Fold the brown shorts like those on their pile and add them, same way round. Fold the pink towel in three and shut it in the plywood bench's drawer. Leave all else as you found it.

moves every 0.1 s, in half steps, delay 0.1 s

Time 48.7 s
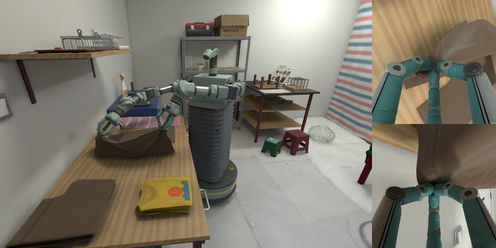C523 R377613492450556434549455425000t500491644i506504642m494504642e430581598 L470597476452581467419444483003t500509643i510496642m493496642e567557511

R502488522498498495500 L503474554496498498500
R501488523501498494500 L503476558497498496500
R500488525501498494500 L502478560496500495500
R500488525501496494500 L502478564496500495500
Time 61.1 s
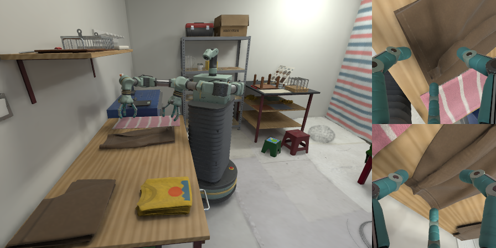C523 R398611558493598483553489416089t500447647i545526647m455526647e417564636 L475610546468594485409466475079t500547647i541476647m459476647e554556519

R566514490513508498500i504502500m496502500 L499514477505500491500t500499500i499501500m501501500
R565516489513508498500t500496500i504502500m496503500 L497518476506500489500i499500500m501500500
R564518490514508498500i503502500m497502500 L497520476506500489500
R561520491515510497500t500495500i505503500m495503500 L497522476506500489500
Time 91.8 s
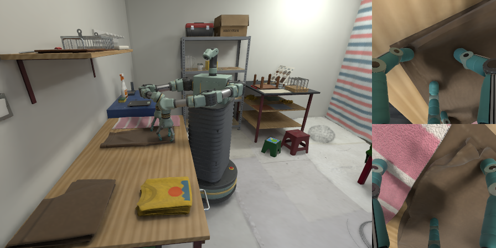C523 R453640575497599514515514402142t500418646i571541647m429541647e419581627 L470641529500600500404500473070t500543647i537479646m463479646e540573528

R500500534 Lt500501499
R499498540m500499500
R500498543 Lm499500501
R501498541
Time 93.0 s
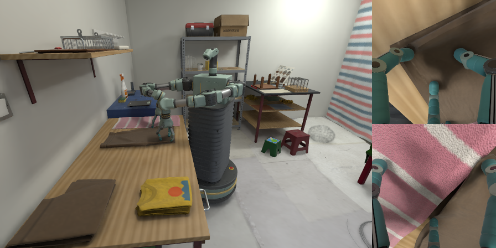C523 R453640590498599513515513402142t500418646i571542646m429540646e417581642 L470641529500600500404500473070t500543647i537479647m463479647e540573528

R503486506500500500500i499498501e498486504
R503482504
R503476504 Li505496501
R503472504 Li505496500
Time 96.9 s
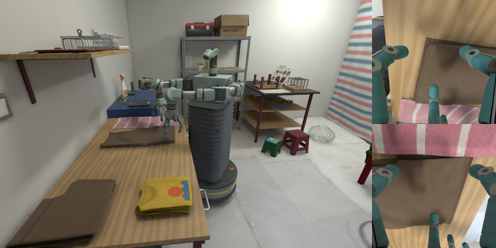C523 R456619572503600498596497471113t500435647i557533648m445532647e418568632 L480622519495600505439501421088t500552647i545474647m455474647e554563518

R520496418495446497500t500502500i499499500m502499500e514486430 L549488458504464502500i501499500
R520496414493448496500t500507500i493496501m510494500e517486428 L550490456504464502500t500502500i502499500
R520496411493450496500t500502500i497498500m502499500e521488425 L553490455504466502500t500501500m499499500
R520496409495450497500t500508500i490494500m507496500e524494420 L554490454504466502500t500501500m498499500
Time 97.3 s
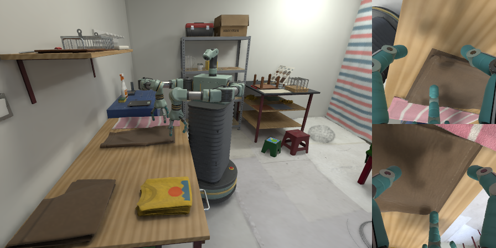C523 R459619559506600496600494499104t500439647i553530648m450529647e420566621 L487621512493600506455502411091t500554647i547473647m454473647e562563513

R520496409494452499500t500498500i502501499m496502499 L554492454504468502500t500501500i501499500
R523496408494454499500i502501499m498501499 L555492452504468502500t500502500i501499500
R523498408494456499500t500497499m496502499 L554496454504470502500i501499500e545516478
R522498410495458497500m499501500 L554496454504472502500i502499500m499499500e546512481
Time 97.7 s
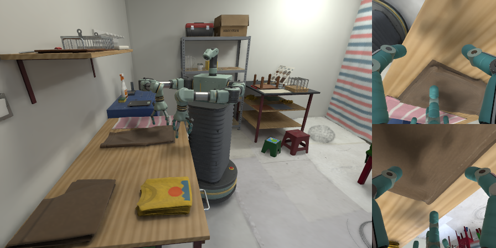C523 R462619544508600495597493524106t500438647i553530647m448530647e424565609 L495620504491599506471504404094t500556647i547472647m452473647e571564509

R521496412495460497500t500501500 L553496455504474502500e545514483
R520496414495462497500t500502500i499499500m501499500 L553496455502474501500t500501500m499499500
R519496415496464498500m501499500 L552494457502474501500m499499500
R519496415496464500500t500501500i499500500 L549496458503476499500t500501500m499499500
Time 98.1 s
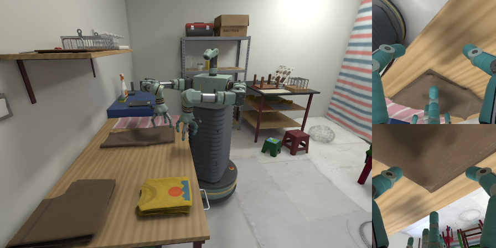C523 R465619531511599495589492544104t500440646i552530647m448530647e430564598 L503619497489599506485505401097t500557647i549472647m451472647e579565506

R519498417496466500500t500504500i494497500m505497500 L548496460503478499500t500501500
R519496420496468500500t500502500i498499500m502499500 L546498459502478501500t500501500i501499500m499499500
R518498422496470498500t500505500i493496500m507496500 L546498459502480501500
R518496426496472498500t500499500i501501500m499501500 L545498462502480501500m499500500
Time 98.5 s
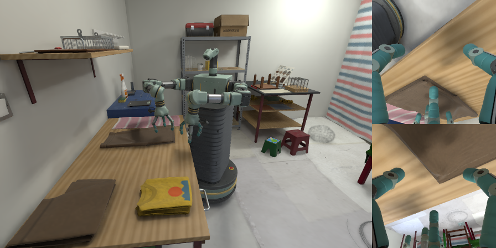C523 R468619518512599496580493559096t500443646i548528647m451528647e438563587 L510619491488599506497506400099t500557647i549471647m451471647e585565505

R514496447496478498500i502501500m498501500 L532496474502486501500i501500500
R509496471t500498500 L521496486
L509496496
hold
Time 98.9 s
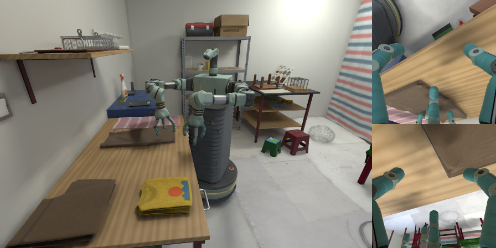C523 R469619511513599496574493567100t500442646i550529647m450529647e443563582 L514619487488599507503507400099t500558647i550471647m450471647e589566504

hold
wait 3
L500498504
L498498504
hold
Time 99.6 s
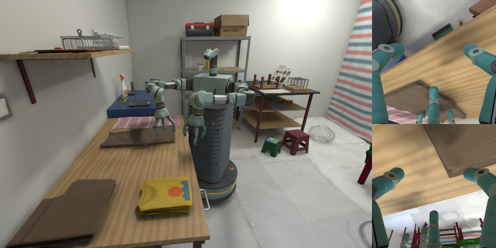C523 R469619511513599496574493567100t500442646i550529647m450529647e443563582 L514619487488599507503507400099t500558647i550471647m450471647e589566504

hold
hold
hold
B500501498
B502505491
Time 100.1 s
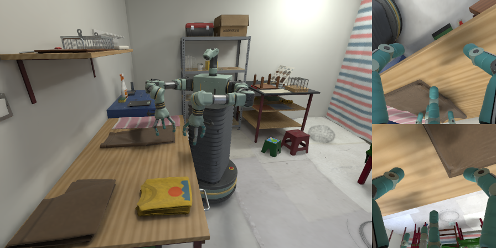C523 R469619511513599496574493567100t500442646i550529647m450529647e443563582 L514619487488599507503507400099t500558647i550471647m450471647e588566504

B504510481
B507515470
B509520461
B511525452
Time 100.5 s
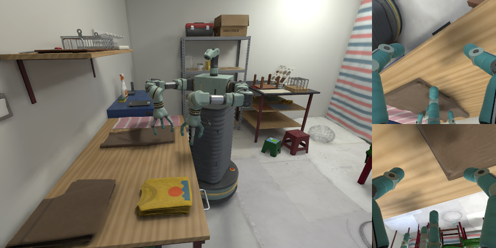C523 R465619513513599495578493562100t500442646i550529647m450529647e443563586 L507619486488599507496507400099t500558647i550471647m450471647e582566497

B513529444
B515532437
B517535431
B518538426
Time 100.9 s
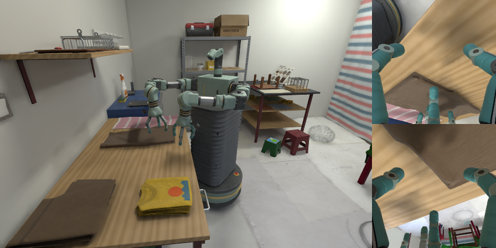C523 R455619520512599493588493548100t500442646i550529647m450529647e446563596 L492619486490599509479507402099t500558647i550471647m450471647e566566483

B519540422
B520541419
B520541417
B520541417
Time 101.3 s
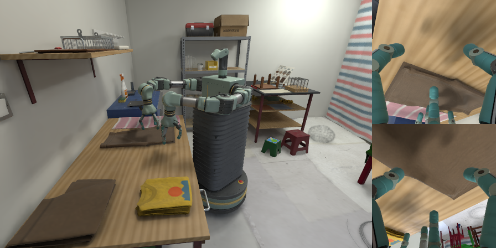C523 R443619531510599490596493526100t500442646i550529647m450529647e452563608 L472619490492599511457507410099t500558647i550471647m450471647e542566470

B520541419
B519540422
B518538426
B517535431
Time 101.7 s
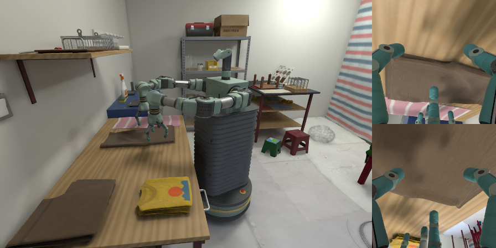C523 R434619546507599488600493502100t500442646i550529647m450529647e461563618 L452619499495599513437507423099t500558647i550471647m450471647e517566463

B515532437
R501498503 B513528445
B511524453
B509520461
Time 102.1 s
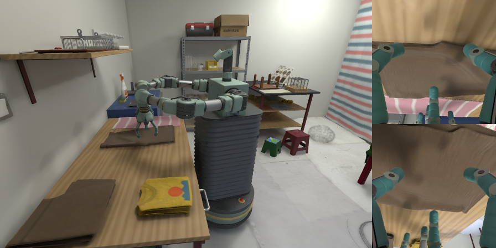C523 R429619558505599487599493485100t500442646i550529647m450529647e469563624 L439619509497599514424507435099t500558647i550471647m450471647e497566461

B506515471
B504510481
B502504491
hold
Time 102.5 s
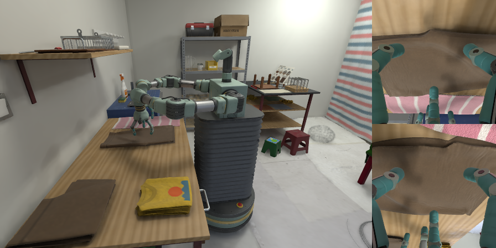C523 R428619563504599487597493477100t500442646i550529647m450529647e472563626 L434619513498599514419507441099t500558647i550471647m450471647e490566462

hold
hold
hold
hold
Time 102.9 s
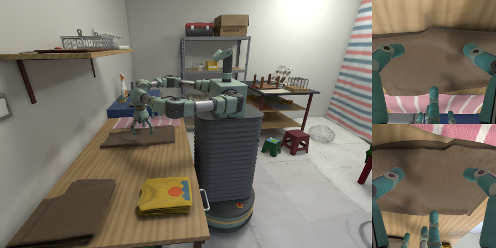C523 R428619564504599487597493477100t500442646i550529647m450529647e472563626 L434619514498599514419507441099t500558647i550471647m450471647e490566462

R500504500500502500500t500501500i499500500m501500500 L499504506t500499500i499500500m501500500
R500510500t500502500 L495510513
R498518499500504500500t500506500i494496500m506497500 L491516518t500494500i493504500m507504500
R496522498500506500500t500503500i497498500m503498500 L490520519t500497500i497502500m503502500
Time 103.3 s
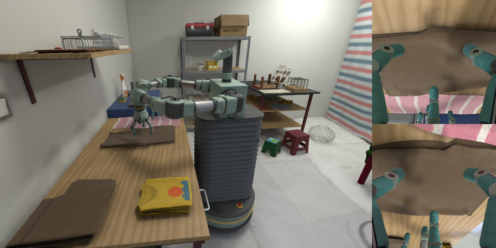C523 R428620564504599487597493476098t500443646i549529647m451529647e471564626 L433620515498599514419507441098t500557647i549471647m451471647e489566463

R496526498500508500500t500505500i493496500m507496500 L487524520t500495500i493504500m507504500
R496530498500508500500t500513499i484491498m516490498 L489528521500498500500t500488499i484509498m516509498
R496532498500508500500t500501500i499499500m501499500 L489532521t500499500i499501500m501501500
R496536498500508500500t500502500i498499500m502499500 L490534519t500498500i498501500m502501500
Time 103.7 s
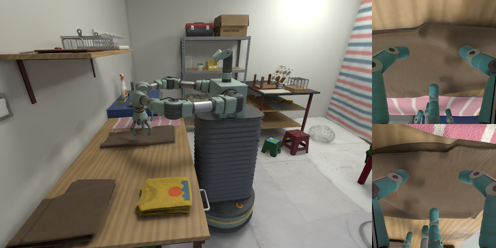C523 R427624564503599486596493472072t500454646i537522646m462522646e471567625 L431625518499599514420507441072t500546646i537478646m463478646e488569467

R496538498500508500500t500497501i505503501m495503501 L491536518t500502500i505497501m494497501
R498540499500508500500t500501500i502501500m498501500 L494538512i502499500m498499500
R500540500500508500500 L497538510
R502538501 L500536504
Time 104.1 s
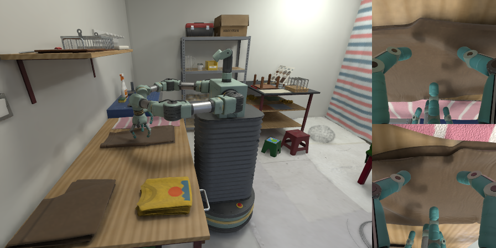C523 R426631563503599486595493468080t500452647i541524647m459524647e471571625 L429631521499599514420507441079t500548647i541476647m459476647e487573470

R502534501 L502534501
R503532499 L502532501
R503528499 L503530499
R503526499 L502526501
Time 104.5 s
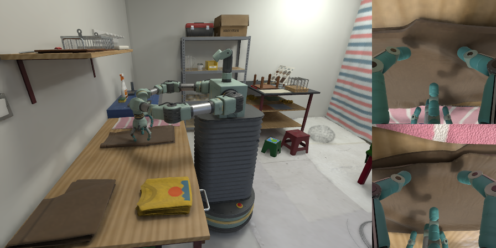C523 R426636563503599486594493467080t500453646i542524646m458524646e471574625 L429636521499599514420507441080t500548646i541476646m459476646e487576471

L503518499
hold
hold
R504500500
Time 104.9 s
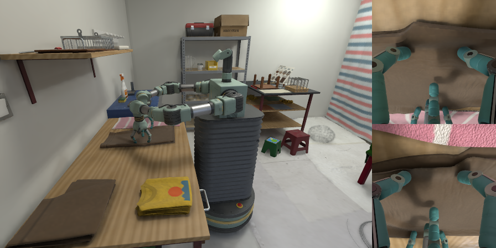C523 R426639563503599486594493466080t500453646i542524646m458524646e471576624 L429639521499599514420507441080t500548646i541476646m459476646e487578471

hold
hold
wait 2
R503500499 L502500501
R503504499 L502504501
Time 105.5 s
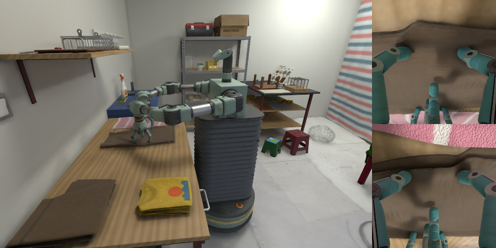C523 R426640563503599486594493467080t500453646i542524646m458524646e471576625 L429639521499599514420507440080t500548646i541476646m459476646e487578471

R503508499 L504506502
R503510499 L504508502
R503510499 L504508502
R504510497t500499500
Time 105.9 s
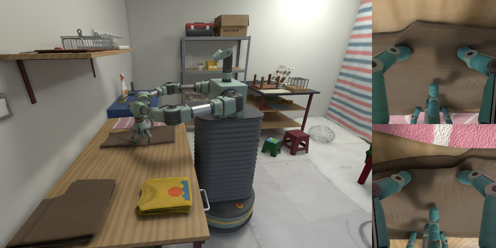C523 R426641563503599486594493466080t500452646i542524646m458524646e471577624 L429641521498599514420507441080t500549646i542476646m459476646e487579471

Lt500499500
L502506501
Ri499500501
Rt500500501 Li500499501
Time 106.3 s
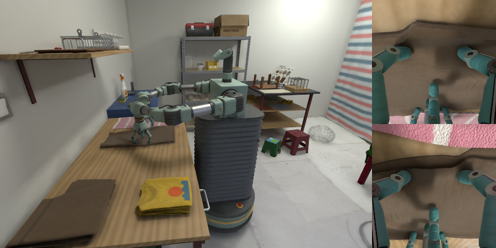C523 R426641563503599487594493466081t500452646i542524646m458524646e471577624 L429641521499599513420507440080t500549646i542477646m459476646e486579471

L502506501
hold
R503508499 Lt500498500i500499501
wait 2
Rt500504500i495498500m505497500 Lt500496500i495502500m504503500
R502506501t500511498i487493498m513492498 Lt500489499i487507498m513508498
Rt500520496i476486494m523487494 L503506499t500481496i476514494m523513494
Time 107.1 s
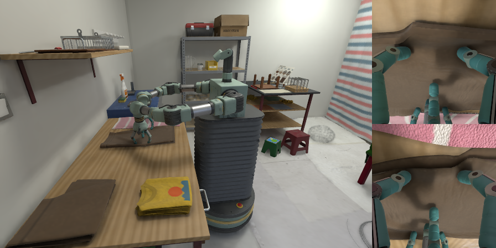C523 R426641563502599487594493466077t500454647i541524646m461523646e471577624 L429641521499599513420507440076t500547646i540477646m461478646e486579472

R503506504t500526493i469482489m529483489 L504506497t500474493i469518489m529517489
R503506504t500519495i478487493m520489493 L504504497t500481495i479513493m520511493
Rt500509499i493495499m507496499 L504502497t500491500i493504500m507504500
R503500504t500500502i502501503m498501503 L504500497t500500502i502499504m498499504
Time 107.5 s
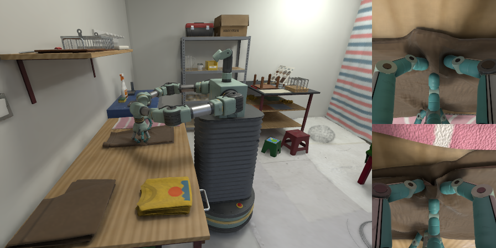C523 R426642563503599487594493466017t500479641i512507638m488507638e471577624 L429642521499599514420507441016t500521641i511493638m489494638e487579471

Rt500492503i510506505m490506505 Lt500508504i511494506m489493506
R503500504t500486504i516509506m484509506 L505500496t500514504i517491506m483490506
R503502504t500485504i517509505m483510505 Lt500515503i517490504m483490504
R502502505i513507504m491506503 L503502495500498500500t500511503i513492503m490495502
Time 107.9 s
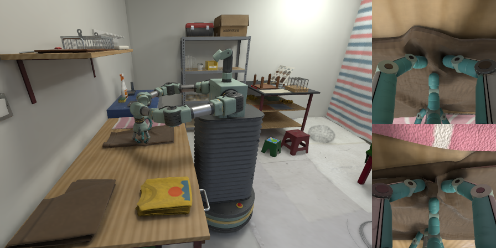C523 R426642564503599486594493467038t500472644i522513644m476514645e471577625 L429642521498599514420507441038t500528644i522488644m476486645e487579470

R500506504t500491503i510506503 L501506494t500508503i511494503m496498501
R499508506t500496502i504502502m501499500 Lt500504502i504498502m501501500
Rt500503500i495497499m508495498 L501508494t500497500i495503500m508505498
R501510507t500511497i485491495m517490494 Lt500489497i486509495m518510494
